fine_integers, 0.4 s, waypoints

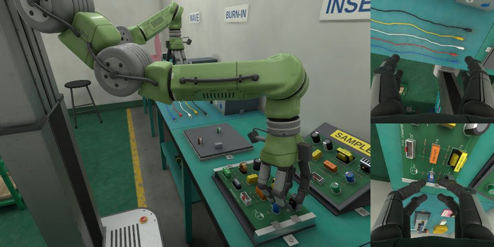R 456 -445 883, 5 -23 -97, 97 24 0, 23, tips 19 -19 146, 18 19 147, -18 19 147, -18 -19 146. L 429 348 1017, -1 0 -100, 18 -98 0, 126, tips 18 74 147, 18 -74 147, -18 -74 147, -18 74 147. Base. Camera 165 -694 1227, 25 86 -44, 96 -29 -3
45638,-44454,88266,18111,23245,-2214,2258,1851,-1919,14626,1842,1939,14693,-1842,1858,14652,-1842,-1886,14638,42947,34770,101681,-31256,-2814,88,12610,1842,7401,14657,1842,-7409,14653,-1842,-7409,14653,-1842,7409,14653,0,0,0

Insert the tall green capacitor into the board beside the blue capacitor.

46822,-28634,88986,17724,25422,-586,2331,1851,-1927,14624,1842,1951,14689,-1842,1881,14661,-1842,-1925,14634,42942,34819,101663,-31256,-2815,91,12610,1842,7401,14657,1842,-7410,14652,-1842,-7410,14652,-1842,7409,14653,2,6,1
